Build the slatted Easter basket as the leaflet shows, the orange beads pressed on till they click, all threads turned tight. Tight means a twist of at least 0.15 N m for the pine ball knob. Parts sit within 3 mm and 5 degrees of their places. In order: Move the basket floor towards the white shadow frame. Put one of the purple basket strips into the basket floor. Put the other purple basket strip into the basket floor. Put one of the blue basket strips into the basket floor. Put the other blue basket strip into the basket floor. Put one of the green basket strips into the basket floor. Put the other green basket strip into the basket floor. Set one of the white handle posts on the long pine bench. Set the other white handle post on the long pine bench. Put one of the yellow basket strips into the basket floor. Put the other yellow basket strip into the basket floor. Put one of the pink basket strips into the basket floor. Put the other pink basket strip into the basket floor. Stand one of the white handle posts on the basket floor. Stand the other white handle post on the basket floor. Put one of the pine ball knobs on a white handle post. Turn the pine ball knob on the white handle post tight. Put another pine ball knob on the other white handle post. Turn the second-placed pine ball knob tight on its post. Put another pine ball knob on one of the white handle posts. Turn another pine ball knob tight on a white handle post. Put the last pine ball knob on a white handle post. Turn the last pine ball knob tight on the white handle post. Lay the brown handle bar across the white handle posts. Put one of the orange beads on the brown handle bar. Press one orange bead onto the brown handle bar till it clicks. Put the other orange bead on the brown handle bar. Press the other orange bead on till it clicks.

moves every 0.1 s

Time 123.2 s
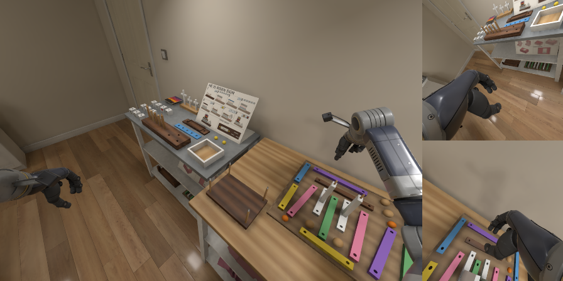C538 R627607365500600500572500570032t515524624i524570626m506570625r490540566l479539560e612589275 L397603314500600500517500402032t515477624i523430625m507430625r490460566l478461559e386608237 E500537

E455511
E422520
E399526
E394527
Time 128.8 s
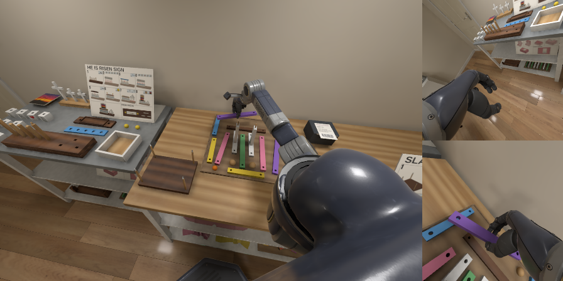C547 R534629422500600500484500599019t515529624i524562626m506563625r490541557l479540552e568596325 L365599243500600500570500428032t515477624i523430625m507430625r490460566l478461559e399604173 E466546

R470463466499471500500r500501499l500501499e509495497
R468471463499469500500e506497498
R465480461499466500500e503500498
R463489458499464501500r499501499l500501499e500503499
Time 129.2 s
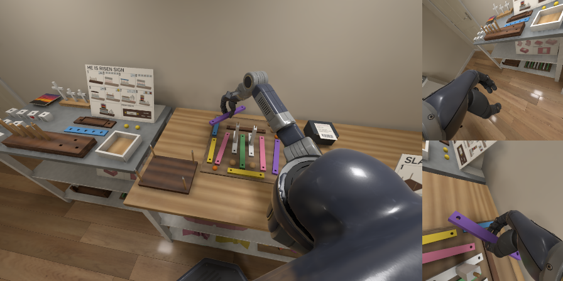C547 R518616404501600500436500577019t515529624i524562626m506563625r490542556l478541551e571595324 L365600243500600500570500428032t515477624i523430625m507430625r490460566l478461559e400604173 E466546

R461494456499463501500e496504500
R460496456499462500500e492503503
R460497456499462500500e489501506
R460498455499462501500e487500507
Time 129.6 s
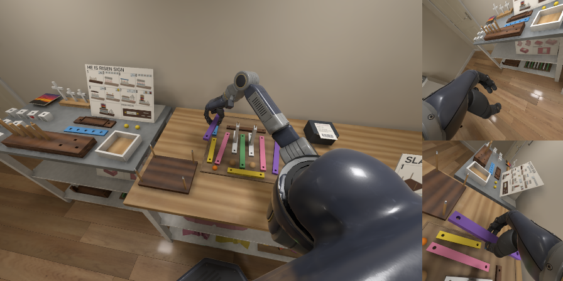C547 R501615385501600500405501531019t515529624i524562626m506563625r490543556l478542551e569597324 L365599243500600500570500428032t515477624i523430625m507430625r490460566l478461559e399604173 E466546

R460499455499462501500e483499509
R460500455500462500500e479498511
R460502456500462500500e476496513
R460502456499462500500
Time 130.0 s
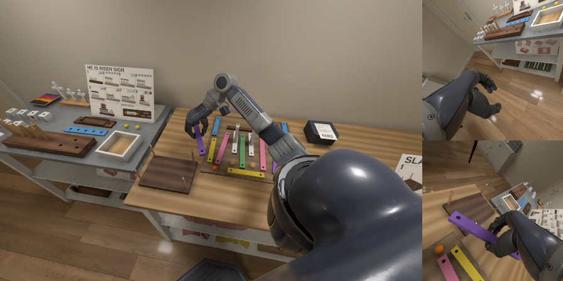C547 R483616366501600501403501474019t515529624i524562626m506563625r490543556l478542551e561596329 L365600243500600500570500428032t515477624i523430625m507430625r490460566l478461559e400604173 E466546

R461502456499462500500
R461501456499463501500
R461501456499463501500
R462501456500463500500e456488511
